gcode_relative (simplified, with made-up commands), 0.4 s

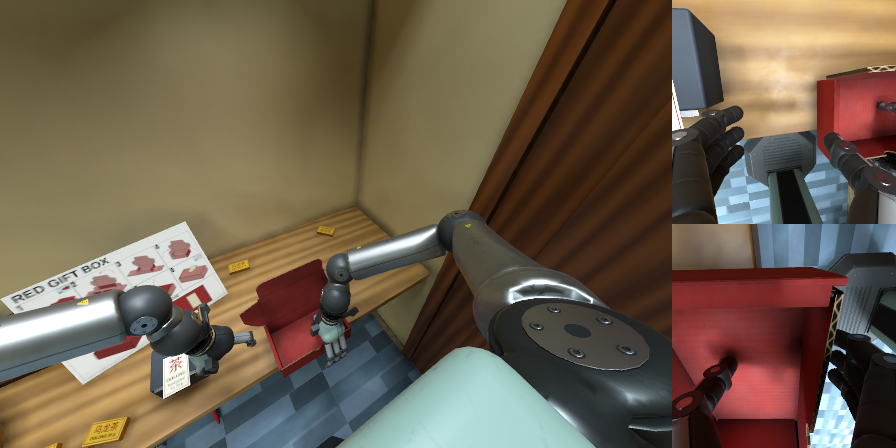R 400 -169 799, 1 17 -99, -100 -4 -2, 95, tips 0 -59 146, 23 54 147, 0 54 147, -23 54 147. L 464 64 908, 16 -16 -97, -15 -98 14, 82, tips 0 51 145, 23 -49 147, 0 -49 147, -23 -50 147. Base. Camera 123 -43 1550, 64 -39 -66, -52 -86 0

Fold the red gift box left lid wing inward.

T1 G91 G1 X-0.1 Y0.4 Z0.2 A0.0 B0.0 C0.0 S80.4
T2 G91 G1 X61.9 Y23.9 Z-7.8 A-8.3 B6.0 C-7.9 S83.5
